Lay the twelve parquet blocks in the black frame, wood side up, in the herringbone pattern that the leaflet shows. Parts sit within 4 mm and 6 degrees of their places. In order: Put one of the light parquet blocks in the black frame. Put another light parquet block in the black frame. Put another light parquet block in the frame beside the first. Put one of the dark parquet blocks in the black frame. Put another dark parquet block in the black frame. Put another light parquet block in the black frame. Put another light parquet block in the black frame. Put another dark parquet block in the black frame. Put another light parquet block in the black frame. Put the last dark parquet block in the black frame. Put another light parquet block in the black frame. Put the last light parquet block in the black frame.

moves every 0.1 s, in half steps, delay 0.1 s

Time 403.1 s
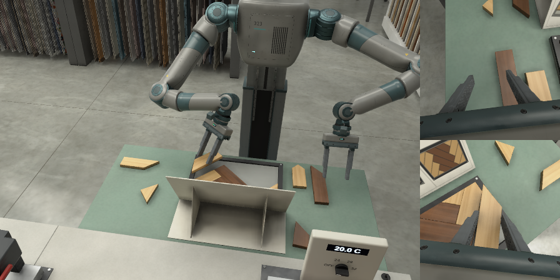C537 R499761554462588471440500580053e452716615 L630760526494588454401500513076e709668582

R506522502501504498500e499488489
hold
hold
hold
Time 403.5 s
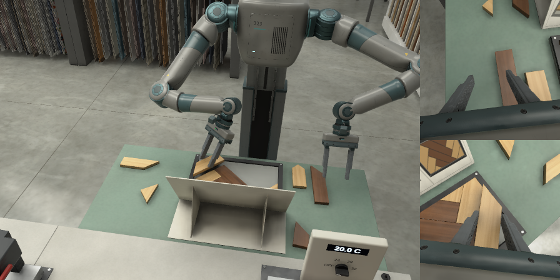C537 R500764554462588473441500581053e452715614 L630760526494588454401500513076e709668582

hold
R496508502
R496518502500502500500e497494497
R496522499e495490493
R498516499e494484488
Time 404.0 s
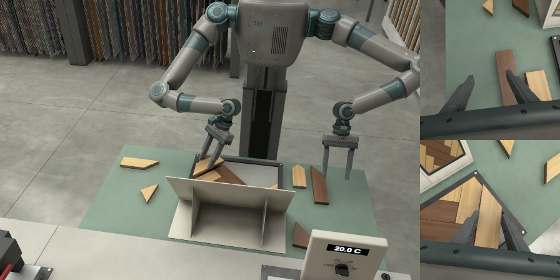C537 R499767554462588473442500581053e451714614 L630760526494588454401500513076e709668582

R501512498e494482485
R500508500e494482485
R500506500e493482487
R499506502e494482488
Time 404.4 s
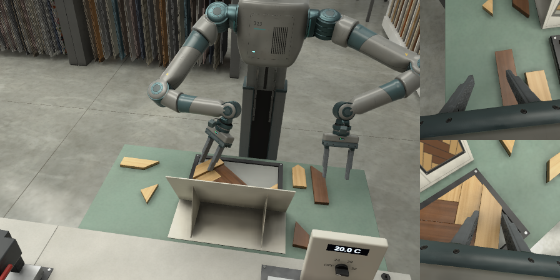C537 R499768553462588473442500582053e450712612 L630760526494588454401500513076e709668582

Re496486492
R499502502
hold
hold
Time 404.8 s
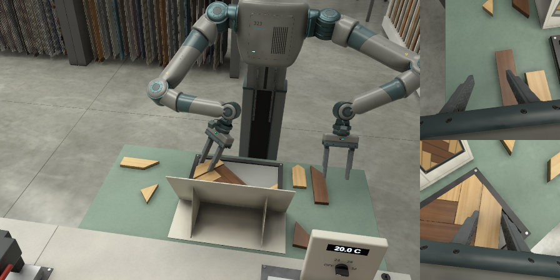C537 R499769553462588473442500582053e450710611 L630760526494588454401500513076e709668582

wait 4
R497498503
hold
hold
R500498503500500500510
R500498503500500500505
hold
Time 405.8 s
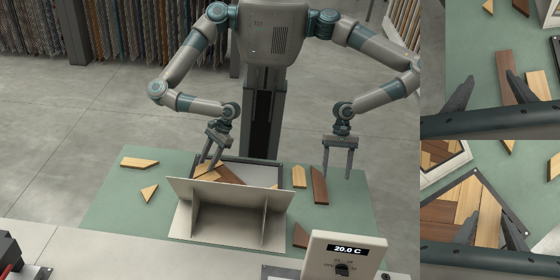C537 R499769553462588473442500582063e450710611 L630760526494588454401500513076e709668582

hold
R496490502e495490493
R493474502e488470483
R475456505497506500500e474446479
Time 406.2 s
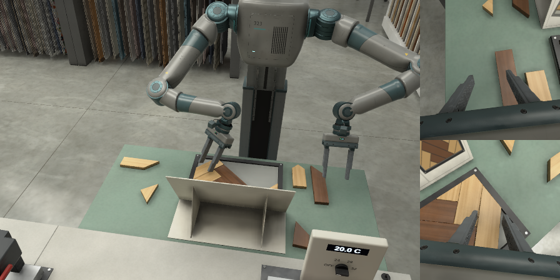C537 R499768553462588473442500582058e449709610 L630760526494588454401500513076e709668582

R450446511499514502500e455422479
R416446515499524502500e438404491
R387456519500534500500e425390504
R367466524500540500518e420396523
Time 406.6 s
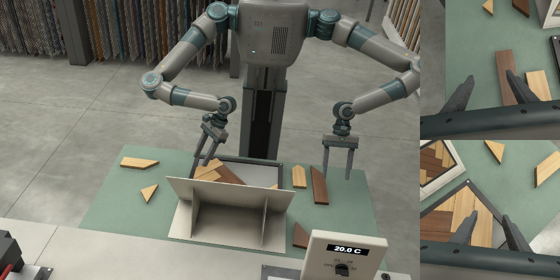C537 R489761555459588476450500587058e441696608 L630760526494588454401500513076e709668582

R358478526500542500500e425420542
R352484527500544500500e432444556
R352490527502544501500
R352492527500544503500
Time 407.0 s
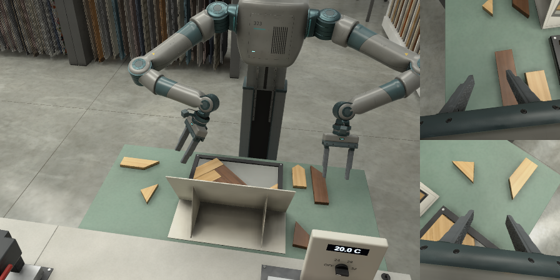C537 R467758558454588486472500596076e429685616 L629760526494588454401500513076e709668582

R353494525500544503500
R352496527500542503500
R353498525499542502500
R359504528499542502500e468476549
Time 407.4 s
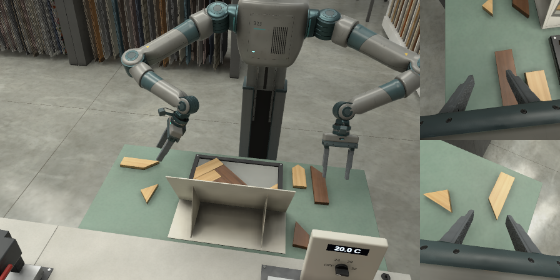C537 R444758562451587498494500600076e422681626 L629760526494588454401500513076e709668582

R369508525499540502500
R389518523500534503500
R414526518500526503500
R443532510499516502500
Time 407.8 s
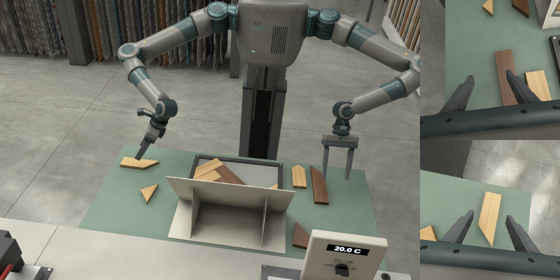C537 R425760565451587507514500599076e418679632 L629759526494588454401500513076e709668582

R467532506499510502500
R483524505
hold
hold
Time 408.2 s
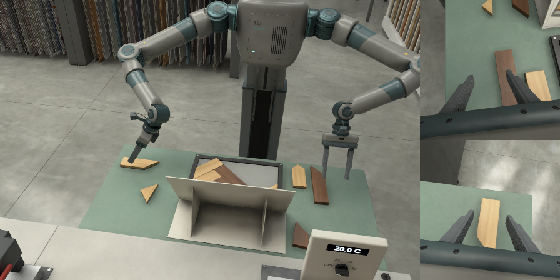C537 R421765565451587509518500598076e418680633 L629760526494588454401500513076e709668582

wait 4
R502498501
R504498501
hold
hold
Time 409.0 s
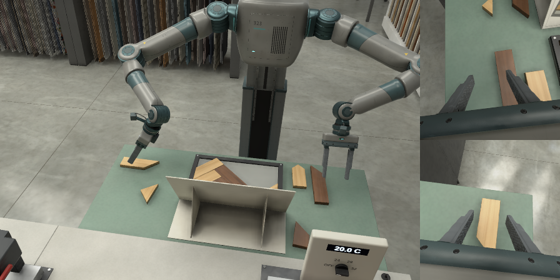C537 R421765565451587509518500598076e418680633 L629760526494588454401500513076e709668582

hold
hold
R502514501
R502528501
R502540501500498500500
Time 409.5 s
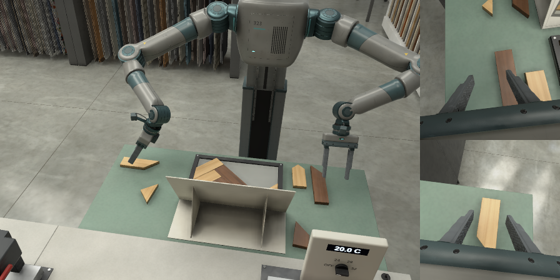C537 R421766565451587509518500598076e419681632 L629760526494588454401500513076e709668582

R502540501
R502532501
R500522503
R500512503
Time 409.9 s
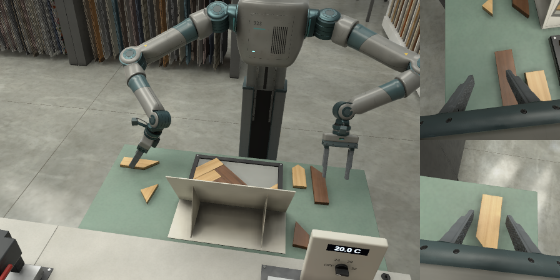C537 R421772565451587509518500598076e420684632 L629760526494588454401500513076e709668582

hold
hold
R502500501500500500473
hold
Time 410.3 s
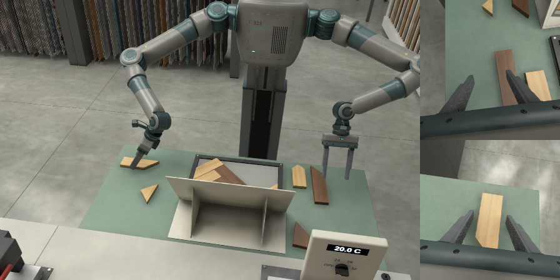C537 R421773565451587509518500598076e420684632 L629760526494588454401500513076e709668582

hold
R500498503
R502494501
R504480501500500500494
R514464499500498500500
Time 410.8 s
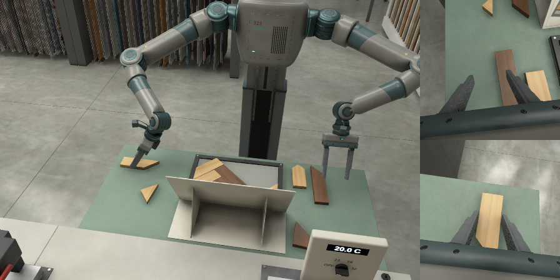C537 R422773565451587509518500598053e420684632 L629760526494588454401500513076e709668582

R539448490500494500500
R569442484500488500500
R601446476500484500500e519494454
R625454470500480500500
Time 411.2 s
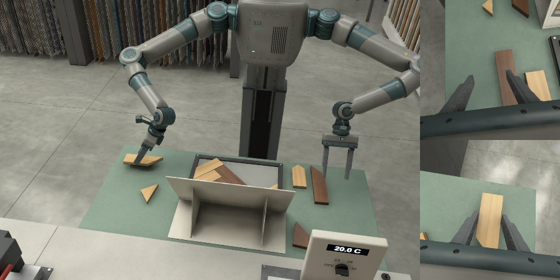C537 R430765563451587506513500599053e421683629 L629759526494588454401500513076e709668582

R639464465500478500500
R644472465500476500500
R647478465500476500500
R647482465500476500500e566522415
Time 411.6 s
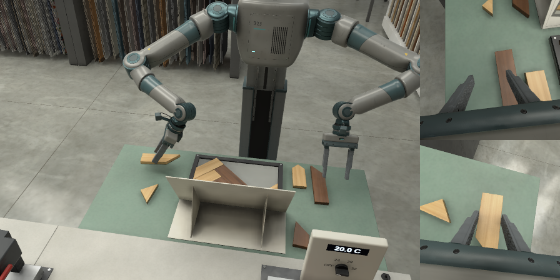C537 R451760558450587500500500600053e427685618 L629760526494588454401500513076e709668582

R648484463500476500500e573508407
R648486463500474500500e579498402
R650488464500474500500e583482397
R650490464500474500500e590478398
